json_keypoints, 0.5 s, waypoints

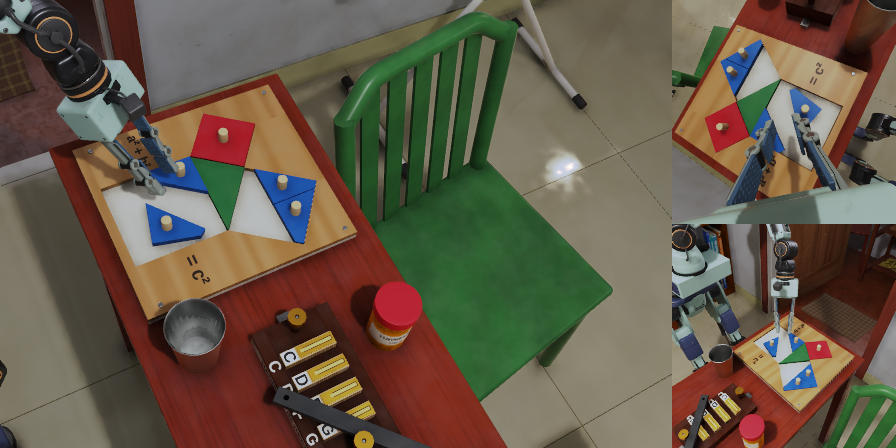R 516 56 83, 29 -34 -90, -79 -61 -3, 31. Camera 307 -559 1057, 35 37 -86, 84 -53 11
{"arm": {"points": [480.9, 96.2, 190.6, 535.6, 71.1, 83.7, 495.5, 40.5, 82.3]}}

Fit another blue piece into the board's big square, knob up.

{"arm": {"points": [498.8, 114.5, 176.3, 528.0, 43.9, 80.4, 477.8, 38.5, 82.5]}}
